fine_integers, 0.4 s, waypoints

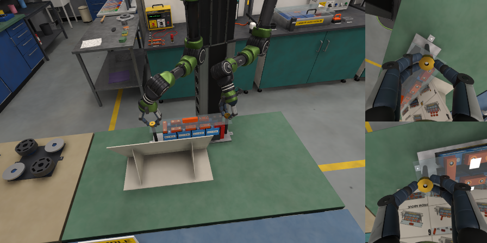R 274 -513 149, 1 1 -100, 29 96 2, 22, tips 0 -23 145, 12 16 146, -12 16 146. L 359 -134 150, -2 0 -100, 97 23 -2, 22, tips 0 23 145, 12 -16 147, -12 -17 147. Base. Camera 1054 -543 859, -71 17 -69, 30 95 -7
27425,-51265,14915,4657,31004,239,2233,0,-2346,14470,1152,1607,14593,-1151,1587,14591,35872,-13444,14969,-19428,-24518,174,2201,0,2264,14497,1152,-1594,14661,-1152,-1701,14707,0,0,0

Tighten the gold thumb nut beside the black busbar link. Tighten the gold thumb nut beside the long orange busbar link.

27496,-51462,15117,17612,26052,0,818,0,-2107,14467,1152,1431,14592,-1151,1398,14597,35934,-13436,15085,-28186,-13966,118,786,0,1966,14396,1152,-1382,14559,-1151,-1492,14605,-8,-1,-3
